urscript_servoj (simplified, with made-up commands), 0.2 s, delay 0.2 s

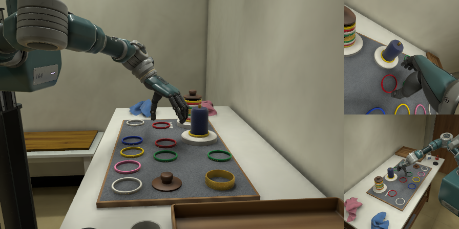R joints 103 30 -109 110 57 -72 91, 556 -13 105, 1 -1 -100, 100 -4 1, 83, tips 15 -3 124, 21 96 125, 4 96 125, -12 96 122, -28 97 106. Torso joints 643. Camera 760 -872 361, -21 94 -27, 98 22 0
servoj([1.7906, 0.5179, -1.9026, 1.9178, 0.9872, -1.2587, 1.5906])
rq_move(33)
set_thumb([0.015, -0.003, 0.124])
set_index([0.021, 0.096, 0.125])
set_middle([0.004, 0.096, 0.125])
set_ring([-0.012, 0.096, 0.122])
set_little([-0.028, 0.097, 0.106])
set_torso([0.643])

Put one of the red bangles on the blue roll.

servoj([1.7086, 0.5047, -1.9588, 1.9226, 0.8746, -1.2543, 1.7036])
set_little([-0.028, 0.097, 0.107])
